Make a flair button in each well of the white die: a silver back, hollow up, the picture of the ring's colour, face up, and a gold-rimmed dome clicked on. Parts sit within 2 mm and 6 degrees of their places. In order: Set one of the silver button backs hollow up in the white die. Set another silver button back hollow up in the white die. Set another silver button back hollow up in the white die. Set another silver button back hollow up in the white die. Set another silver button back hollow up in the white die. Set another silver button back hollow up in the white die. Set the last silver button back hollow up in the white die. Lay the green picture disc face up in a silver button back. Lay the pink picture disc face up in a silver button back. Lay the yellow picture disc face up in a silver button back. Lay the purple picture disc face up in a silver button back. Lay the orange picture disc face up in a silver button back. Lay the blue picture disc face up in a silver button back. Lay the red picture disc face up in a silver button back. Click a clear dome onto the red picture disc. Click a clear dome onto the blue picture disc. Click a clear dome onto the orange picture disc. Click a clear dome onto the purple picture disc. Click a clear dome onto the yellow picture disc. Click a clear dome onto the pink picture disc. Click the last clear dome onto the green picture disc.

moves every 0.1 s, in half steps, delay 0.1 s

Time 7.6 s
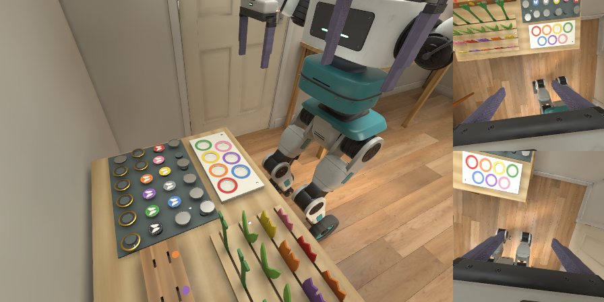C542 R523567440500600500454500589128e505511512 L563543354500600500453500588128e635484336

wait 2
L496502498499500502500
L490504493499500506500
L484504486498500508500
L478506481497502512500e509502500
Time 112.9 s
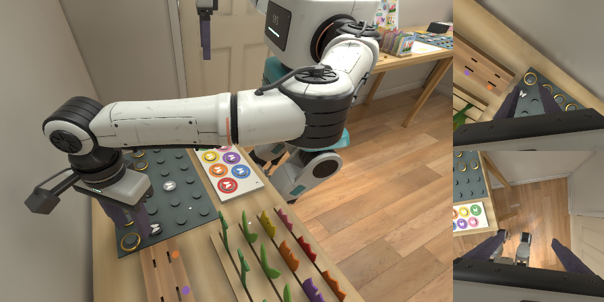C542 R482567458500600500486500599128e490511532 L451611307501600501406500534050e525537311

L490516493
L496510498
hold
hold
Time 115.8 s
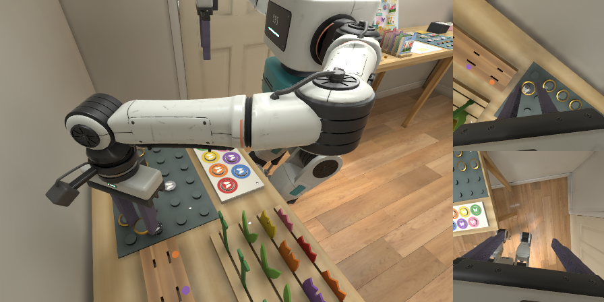C542 R482567458500600500486500599128e490511532 L458611313499600499406500534040e532537307

L574500555e555494477
L574502555e553494481
L573500556
L575500557
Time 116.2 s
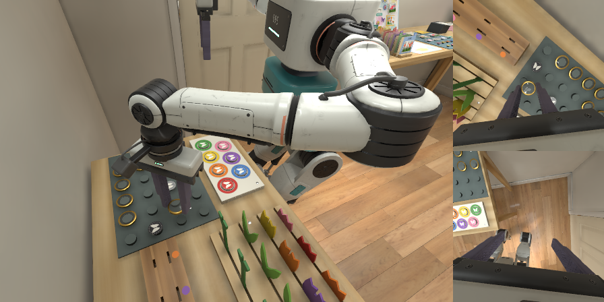C542 R482567458500600500486500599128e489511532 L475611325499600499406499534040e545535302

L574500555
L574502555
L572502554
L566500548
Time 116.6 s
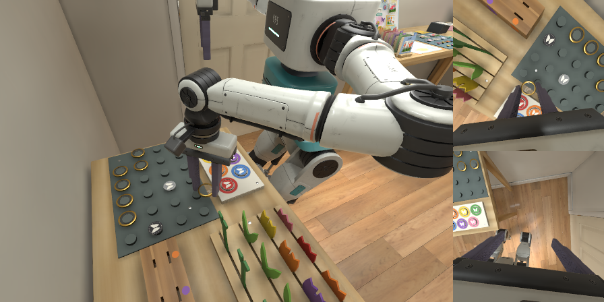C542 R482567458500600500486500599128e490511532 L493611338499600499406499534040e557537299

L557502542
L538510531
L523516517
L512520508
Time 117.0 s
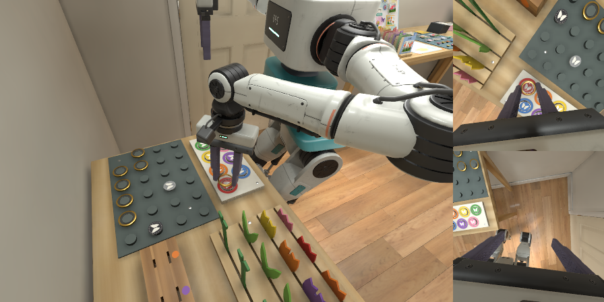C542 R482567458500600500486500599128e490511532 L502613345500600500406500534040e561538298

L504518502
L500514500
L499508502
L499504502
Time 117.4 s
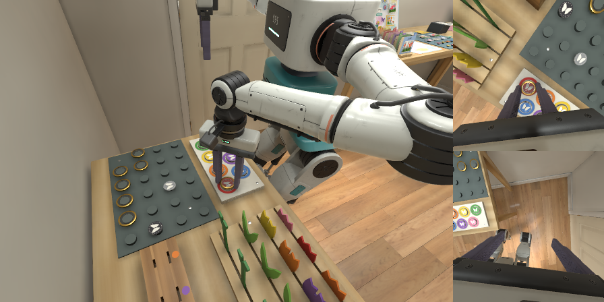C542 R482567458500600500486500599128e490511532 L503616345500600500406500534040e561538298

hold
hold
L501504498
L501510498
L500514500
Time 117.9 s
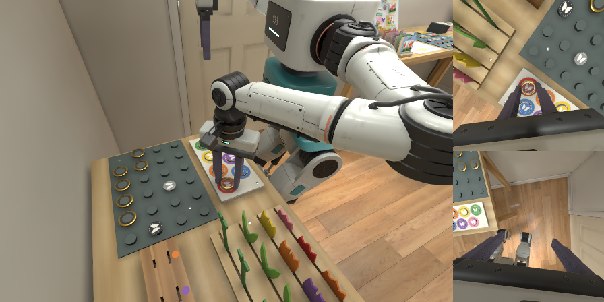C542 R482567458500600500486500599128e490511532 L503616345500600500406500534040e560538298

L497514501
L500518500
L500522500
L500522500
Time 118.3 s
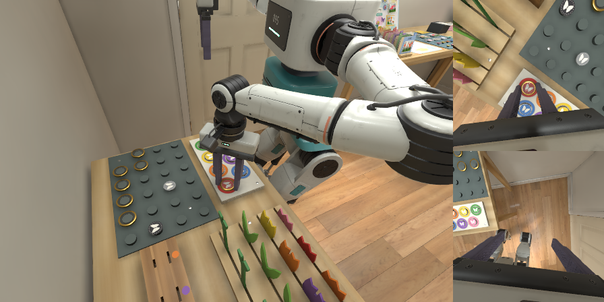C542 R482567458500600500486500599128e490511532 L503617345500600499406500534040e560539298

hold
hold
L500508500501500498510
L500500500501500498508
L500498500502500501500
